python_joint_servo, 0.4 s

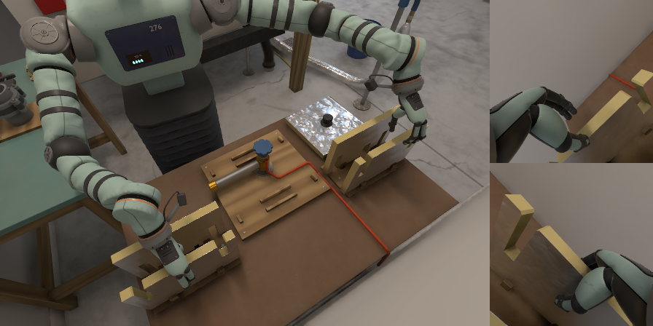R joints 64 20 -34 65 52 -83 55, 668 -81 122, 0 1 -100, 99 15 0, 27, tips 13 19 104, 18 59 105, 4 60 105. L joints 41 74 -19 71 90 -73 29, 577 544 201, 0 0 -100, -99 -15 0, 36, tips 12 -15 105, 18 -64 106, 4 -64 105. Torso joints 237. Base. Camera 857 32 725, -56 16 -81, 36 93 -6
right.servo_j([1.120, 0.352, -0.596, 1.130, 0.908, -1.443, 0.960])
right.gripper.move(0.027)
right.move_thumb(0.013, 0.019, 0.104)
right.move_index(0.018, 0.059, 0.105)
right.move_middle(0.004, 0.060, 0.105)
left.servo_j([0.721, 1.295, -0.336, 1.242, 1.579, -1.267, 0.498])
left.gripper.move(0.036)
left.move_thumb(0.012, -0.015, 0.105)
left.move_index(0.018, -0.064, 0.106)
left.move_middle(0.004, -0.064, 0.105)
torso.move(0.237)
base.move(0.000, 0.000, 0.000)

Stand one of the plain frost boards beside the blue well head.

right.servo_j([1.121, 0.350, -0.597, 1.125, 0.906, -1.437, 0.958])
right.gripper.move(0.022)
right.move_thumb(0.013, 0.023, 0.104)
right.move_index(0.018, 0.057, 0.105)
right.move_middle(0.004, 0.058, 0.105)
left.move_index(0.018, -0.063, 0.106)
